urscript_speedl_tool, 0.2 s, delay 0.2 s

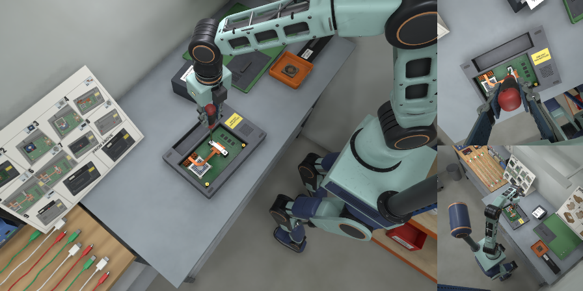R -21 692 439, 0 100 1, 78 -1 63, 31. Base. Camera 884, 0 89 45, 100 0 0

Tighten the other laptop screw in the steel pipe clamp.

speedl(in_tool([0.001, 0.004, 0.001, -0.01, 0.02, -2.17]), a=5)
rq_move(255)
set_base([0.000, 0.000, 0.00])
